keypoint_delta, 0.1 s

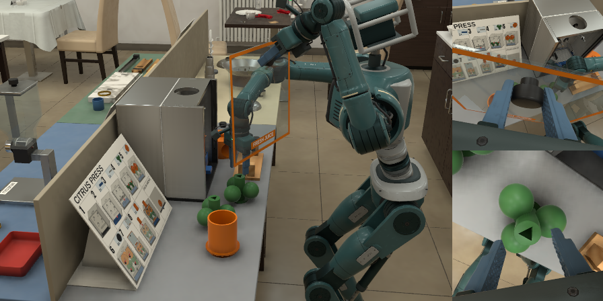R 38 803 1624, 0 100 0, -59 0 81, 57. L 103 361 1344, -60 67 44, 60 1 80, 35. Base. Camera 1685, 0 41 91, 100 1 0

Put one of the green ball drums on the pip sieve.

R500502501501501499501501499 L501499500478499472520499528 B500500500
